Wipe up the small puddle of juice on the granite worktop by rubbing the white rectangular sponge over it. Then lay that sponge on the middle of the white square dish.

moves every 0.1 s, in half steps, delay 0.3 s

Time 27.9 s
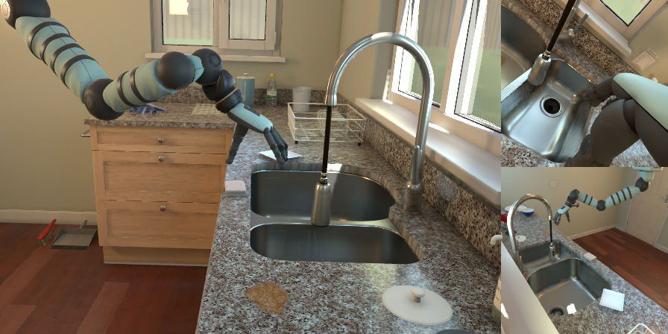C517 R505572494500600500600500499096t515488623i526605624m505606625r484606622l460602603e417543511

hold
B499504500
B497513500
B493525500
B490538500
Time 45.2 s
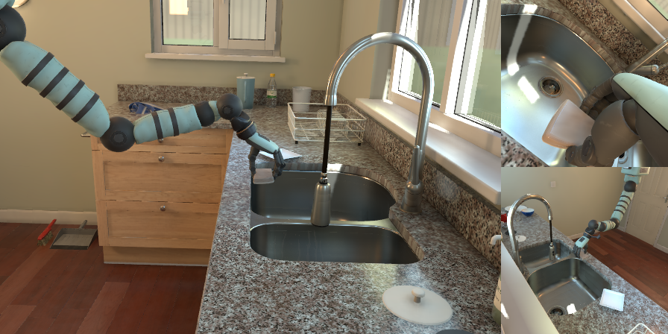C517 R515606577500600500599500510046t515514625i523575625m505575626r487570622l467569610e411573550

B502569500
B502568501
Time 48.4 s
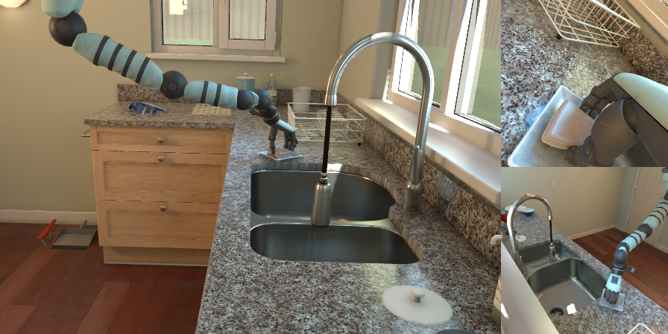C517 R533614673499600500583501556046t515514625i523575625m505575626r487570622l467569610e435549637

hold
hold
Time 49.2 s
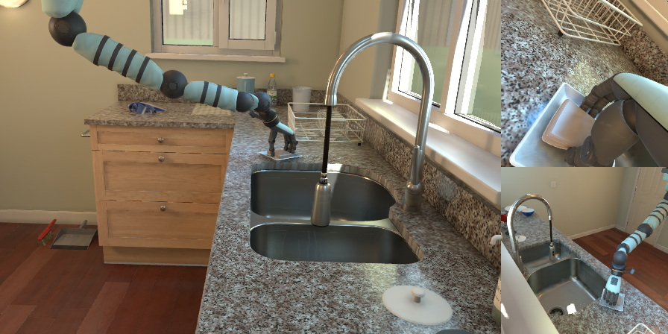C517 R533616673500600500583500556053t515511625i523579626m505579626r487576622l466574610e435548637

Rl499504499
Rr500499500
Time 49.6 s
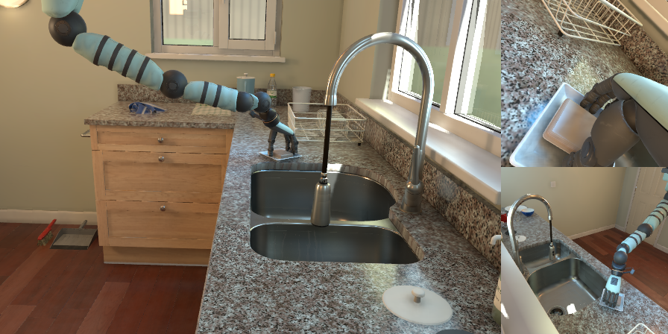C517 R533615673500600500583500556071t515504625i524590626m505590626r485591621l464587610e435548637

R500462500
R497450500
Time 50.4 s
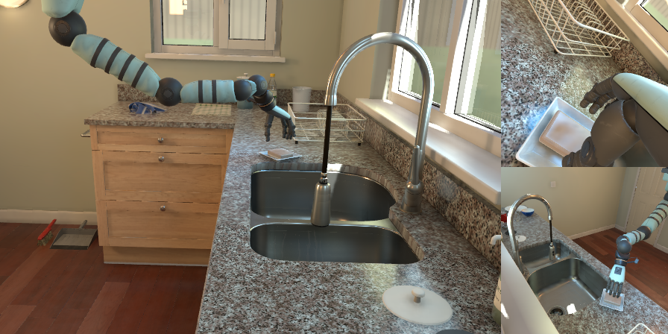C517 R526597671501600500582499557071t515504625i524590626m505590626r485590621l463590609e430556633

hold
hold
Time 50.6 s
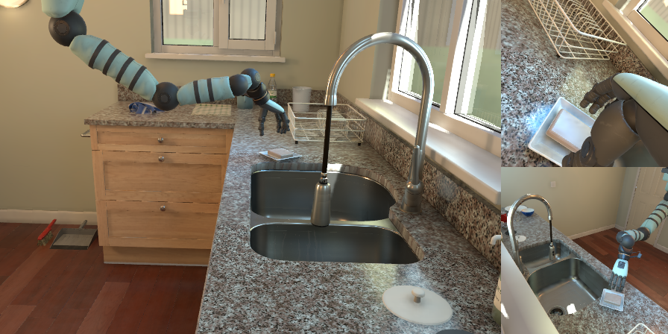C517 R521593670502600500583499556071t515504625i524590626m505590626r485590621l463590609e429558632

hold
hold
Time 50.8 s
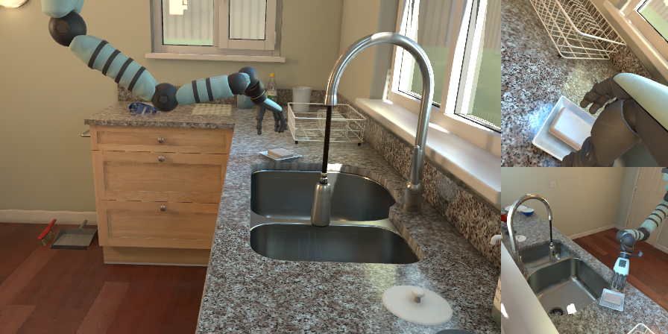C517 R521593670501600500583499556071t515504625i524590626m505590626r485590621l463590609e429558632

hold
hold
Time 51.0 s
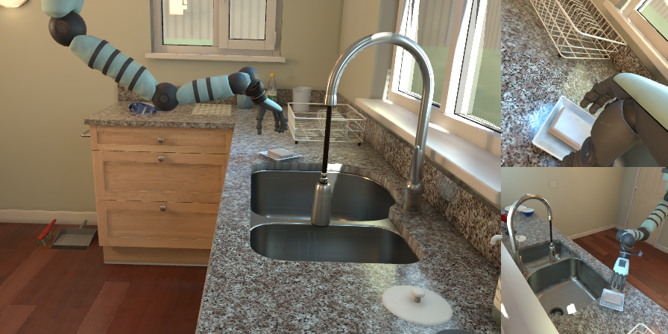C517 R521593670501600500582500557071t515504625i524590626m505590626r485590621l463590609e429558631

hold
hold
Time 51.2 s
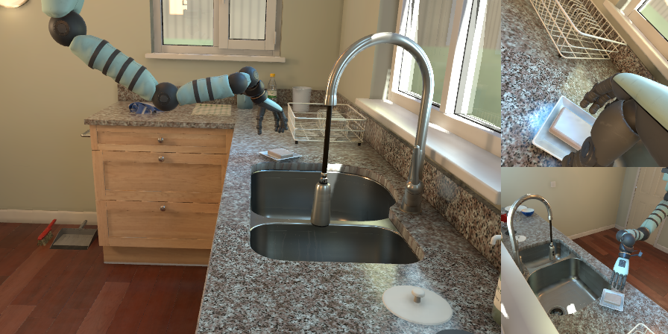C517 R521593670501600500582500557071t515504625i524590626m505590626r485590621l463590609e429558631

hold
hold
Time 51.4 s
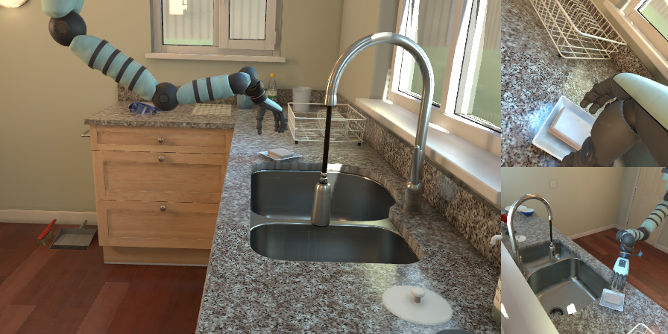C517 R521593670501600500582500557071t515504625i524590626m505590626r485590621l463590609e429558631

hold
hold
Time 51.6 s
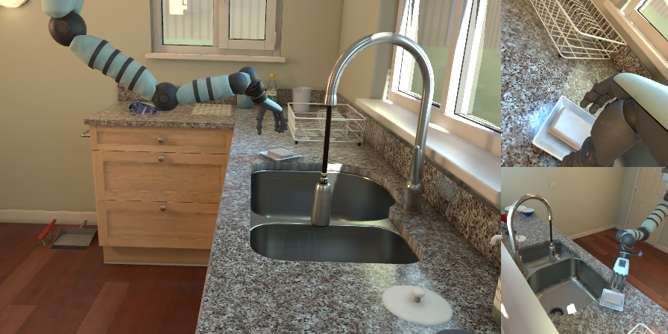C517 R521593670501600500582500557071t515504625i524590626m505590626r485590621l463590609e429558631

hold
hold
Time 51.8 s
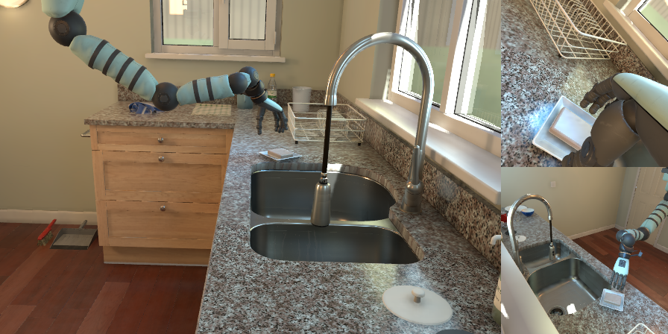C517 R521593670501600500582500557071t515504625i524590626m505590626r485590621l463590609e429558631

hold
hold
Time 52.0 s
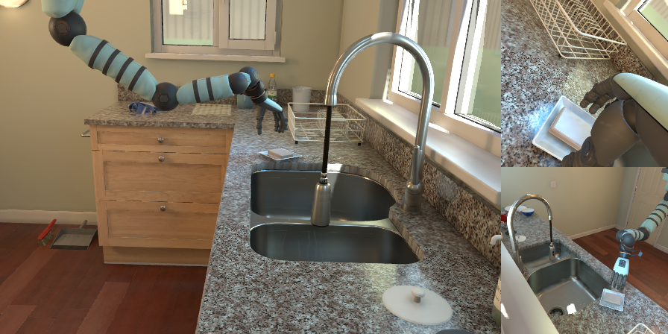C517 R521593670501600500582500557071t515504625i524590626m505590626r485590621l463590609e429558631

hold
hold
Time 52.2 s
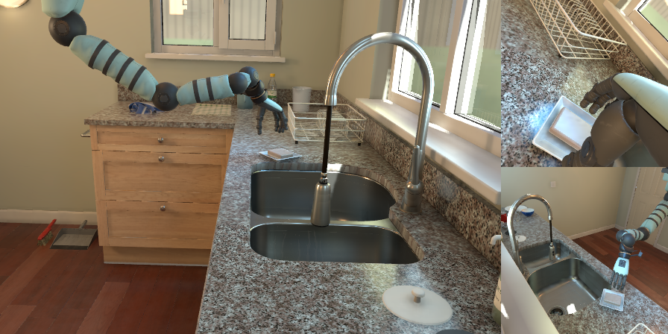C517 R521593670501600500582500557071t515504625i524590626m505590626r485590621l463590609e429558631

done
